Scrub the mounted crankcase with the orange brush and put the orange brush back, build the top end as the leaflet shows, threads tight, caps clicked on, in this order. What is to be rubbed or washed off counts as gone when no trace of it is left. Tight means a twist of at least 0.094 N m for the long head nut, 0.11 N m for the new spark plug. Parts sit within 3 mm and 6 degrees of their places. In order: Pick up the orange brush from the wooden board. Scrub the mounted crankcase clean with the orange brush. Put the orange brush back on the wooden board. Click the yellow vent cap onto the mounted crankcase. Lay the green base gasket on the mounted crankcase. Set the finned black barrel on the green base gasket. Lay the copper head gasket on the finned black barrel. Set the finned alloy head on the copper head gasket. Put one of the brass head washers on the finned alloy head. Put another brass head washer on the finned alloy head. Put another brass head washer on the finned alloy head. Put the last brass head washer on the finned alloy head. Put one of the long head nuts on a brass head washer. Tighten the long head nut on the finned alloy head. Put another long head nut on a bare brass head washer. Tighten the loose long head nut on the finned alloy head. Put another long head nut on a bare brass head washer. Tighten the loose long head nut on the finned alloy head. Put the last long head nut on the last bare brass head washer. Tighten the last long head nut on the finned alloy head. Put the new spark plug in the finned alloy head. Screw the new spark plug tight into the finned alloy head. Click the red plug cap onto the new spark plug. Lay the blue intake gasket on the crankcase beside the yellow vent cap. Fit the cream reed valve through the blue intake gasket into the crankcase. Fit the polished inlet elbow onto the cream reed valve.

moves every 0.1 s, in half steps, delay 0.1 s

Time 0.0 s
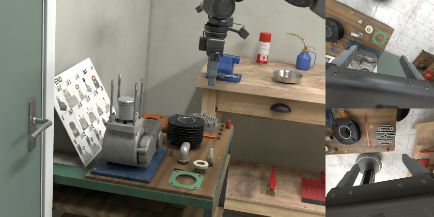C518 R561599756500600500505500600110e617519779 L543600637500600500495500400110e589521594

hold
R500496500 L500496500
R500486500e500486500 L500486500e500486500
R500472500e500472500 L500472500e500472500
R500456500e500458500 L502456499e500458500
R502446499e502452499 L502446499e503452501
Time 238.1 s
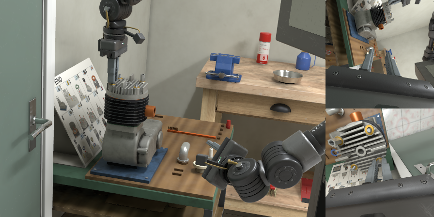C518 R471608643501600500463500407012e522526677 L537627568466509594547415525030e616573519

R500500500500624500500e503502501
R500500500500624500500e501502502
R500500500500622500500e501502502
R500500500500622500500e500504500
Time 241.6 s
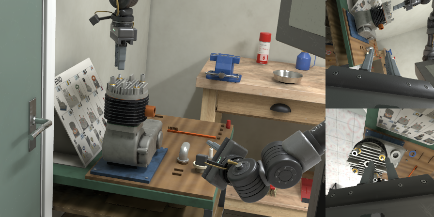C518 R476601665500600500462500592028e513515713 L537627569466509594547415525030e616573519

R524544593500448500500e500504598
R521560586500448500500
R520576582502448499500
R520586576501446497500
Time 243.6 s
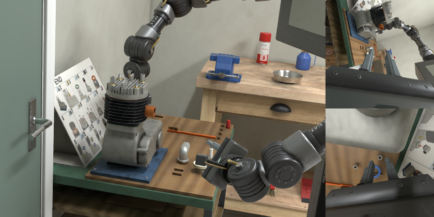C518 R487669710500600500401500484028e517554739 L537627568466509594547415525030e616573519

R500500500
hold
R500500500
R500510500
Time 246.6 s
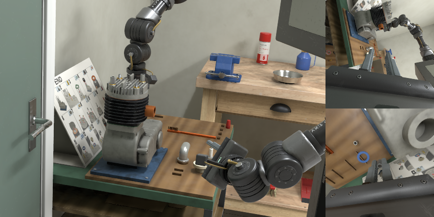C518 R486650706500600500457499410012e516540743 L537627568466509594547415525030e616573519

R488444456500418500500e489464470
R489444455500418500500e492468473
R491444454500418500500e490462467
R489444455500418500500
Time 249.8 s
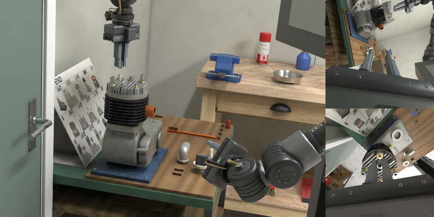C518 R475600661500600500568500573012e516508703 L537627568466509594547415525030e616573519

R500522500
R501526502498500501500
R501526502
R499522503
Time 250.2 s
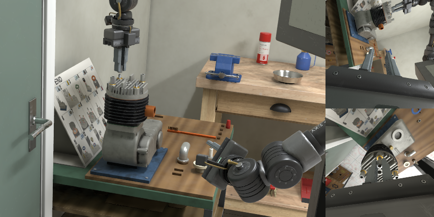C518 R475605661500600500568500573012e515511704 L537627568466509594547415525030e616573519

R500514500
R500510500
hold
hold
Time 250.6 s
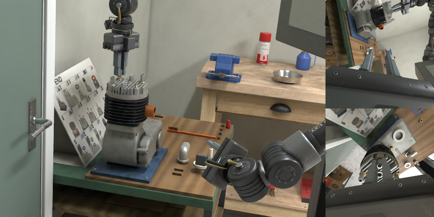C518 R475607661500600500568500573012e515512703 L537627568466509594547415525030e616573519

hold
R500502500500544500500
R500502500500588500500
R500502500500616500500
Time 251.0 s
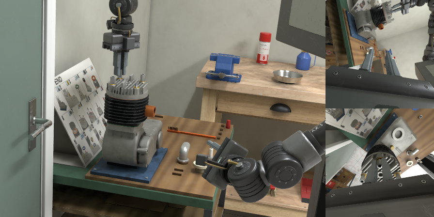C518 R475607661500600500585500553012e515514704 L537627568466509594547415525030e616573519

R500502500500618500500
R500502500500618500500
R500502500500620500500
R500502500500618500500e498514501
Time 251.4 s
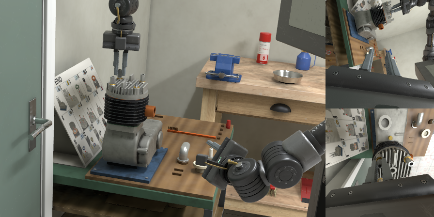C518 R475607662500600500597500478012e514519705 L537627568466509594547415525030e616573519

R500502500500620500500
R500502500500618500500e500502500
R500502500500620500500e501494497
R500502500500618500500
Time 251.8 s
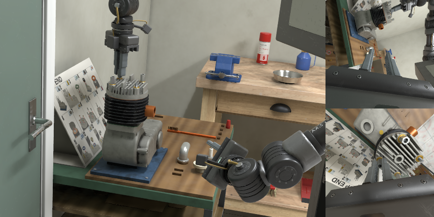C518 R475607662500600500560500420012e513520706 L537627568466509594547415525030e616573519

R500502500500618500500e500500500
R500502500500618500500e500502500
R500502500500618500500e500500500
R500502500500620500500e500502500
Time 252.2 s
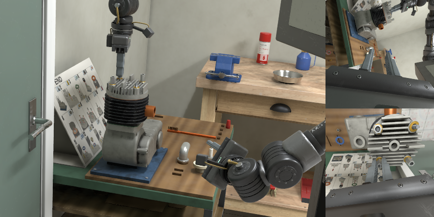C518 R475607661500600500486500401012e514519705 L537627568466509594547415525030e616573519

R500502500500620500500e500500500
R500502500500618500500e500502500
R500502500500618500500e500500500
R500502500500620500500e499506498
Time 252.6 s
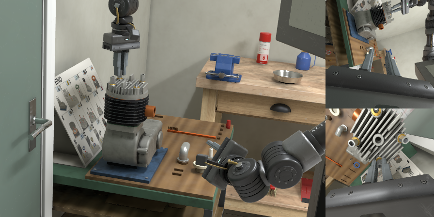C518 R475607661500600500414500449012e514520705 L537627568466509594547415525030e616573519

R500502500500618500500e500500500
R500502500500620500500e500500500
R500504500500620500500e500500500
R500504500500620500500e500500504
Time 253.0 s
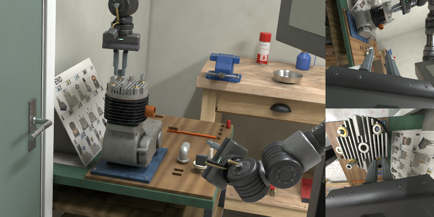C518 R475607661500600500403500526012e514519705 L537627568466509594547415525030e616573519

R500504500500616500500e500502500
R500504500500618500500e499508503
R500504500500620500500e500502504
R500504500500620500500
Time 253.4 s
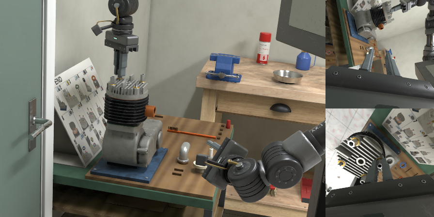C518 R475607661500600500451500587012e514520705 L537627568466509594547415525030e616573519

R500504500500610500500
R500502500500574500500
hold
hold
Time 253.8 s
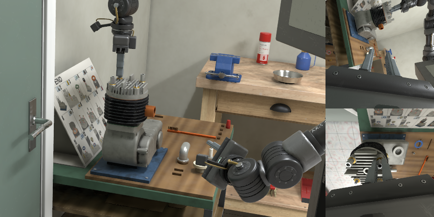C518 R475607661500600500500500600012e513522706 L537627568466509594547415525030e616573519

hold
R500502500500500500510
hold
hold
hold
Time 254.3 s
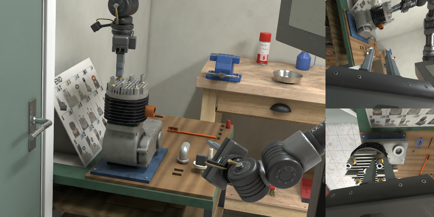C518 R475608662500600500502500600022e513522706 L537627568466509594547415525030e616573519

R500500500500492500500
R500500500500454500500e502484499
R500498500500412500500
R500498500500386500500
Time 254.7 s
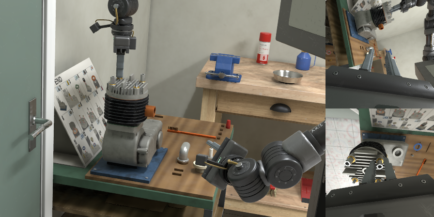C518 R475608661500600500474500597022e513520705 L537627568466509594547415525030e616573519

R500498500500382500500
R501500502500380500500
R501500502500380500500e505472496
R501500502500378500500
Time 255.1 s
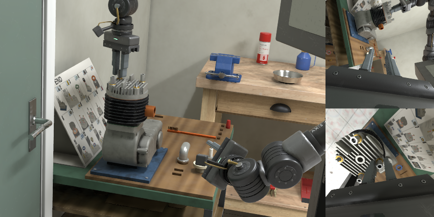C518 R475607661500600500418500557022e514517704 L537627568466509594547415525030e616573519

R502498499500380500500e502490499
R502498499500378500500
R500500500500380500500e499504498
R498500501500380500500e499504498
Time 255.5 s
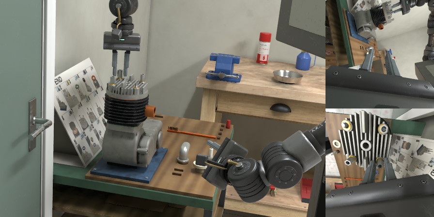C518 R475607662500600500402500480022e515514704 L537627568466509594547415525030e616573519

R500500500500380500500e499506503
R501500502500380500500
R501500502500380500500e500498500
R500498500500380500500e500500500
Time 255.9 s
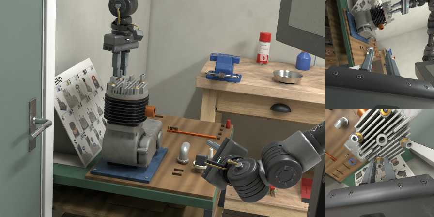C518 R475607662500600500455500411022e515514703 L537627568466509594547415525030e616573519

R500500500500380500500e499504503
R500500500500380500500e500502500
R500500500500380500500e500502504
R501500502500378500500
